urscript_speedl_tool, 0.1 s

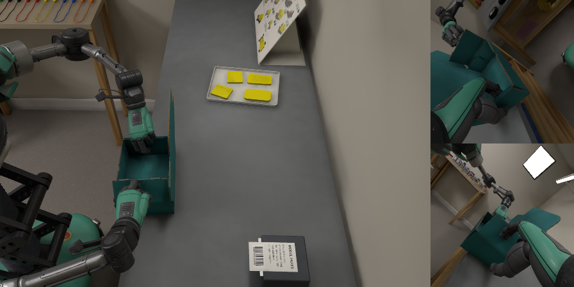R -209 860 572, 10 86 51, -10 -50 86, 63, tips 15 8 125, 24 85 126, 6 87 125, -10 40 66, -21 39 60. L -228 935 850, 21 97 9, -6 -8 99, 5, tips 14 -38 124, 23 -59 124, 6 -58 123, -10 -44 54, -22 -42 50. Base. Camera 973, -1 73 68, 100 1 0

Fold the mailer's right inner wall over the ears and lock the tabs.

speedl(in_tool([0.000, 0.000, 0.000, 0.00, 0.00, 0.00]), a=5) # right
rq_move(87) # right
set_thumb([0.000, 0.000, 0.000]) # right
set_index([0.000, 0.000, 0.000]) # right
set_middle([0.000, 0.000, 0.000]) # right
set_ring([0.000, 0.000, 0.000]) # right
set_little([0.000, 0.000, 0.000]) # right
speedl(in_tool([0.000, 0.000, 0.000, 0.00, 0.00, 0.00]), a=5) # left
rq_move(254) # left
set_thumb([0.000, 0.000, 0.000]) # left
set_index([0.000, 0.000, 0.000]) # left
set_middle([0.000, 0.000, 0.000]) # left
set_ring([0.000, 0.000, 0.000]) # left
set_little([0.000, 0.000, 0.000]) # left
set_base([0.000, 0.000, 0.00])
